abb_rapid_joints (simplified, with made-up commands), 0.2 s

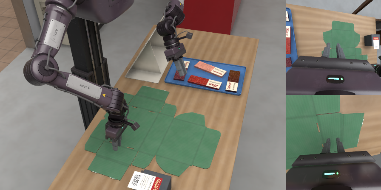R joints 22 61 -74 97 -48 -40 102, 273 -326 52, -2 -14 -99, 14 -98 14, 20. L joints 30 46 -75 122 -24 -61 113, 394 45 231, 52 -23 -82, 3 -96 28, 20. Torso joints 937. Base. Camera 909 -1051 1168, -42 62 -66, 85 52 -5
T_ROB_R: MoveAbsJ [21.7,61.1,-73.9,97.2,-47.9,-39.7,101.7], v10, fine, tool0;
T_ROB_R: g_MoveTo 19.9;
T_ROB_L: MoveAbsJ [30.4,46.5,-74.8,121.7,-23.6,-60.5,112.7], v10, fine, tool0;
T_ROB_L: g_MoveTo 20.2;
Set_torso [936.8];
Set_base [0.0,0.0,0.0];

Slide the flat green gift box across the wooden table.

T_ROB_R: MoveAbsJ [21.3,61.3,-74.3,97.6,-46.1,-40.5,101.1], v10, fine, tool0;
T_ROB_L: MoveAbsJ [24.2,39.7,-69.9,115.9,-38.7,-62.0,121.1], v400, fine, tool0;
Set_torso [937.7];
Set_base [0.0,-0.1,0.0];
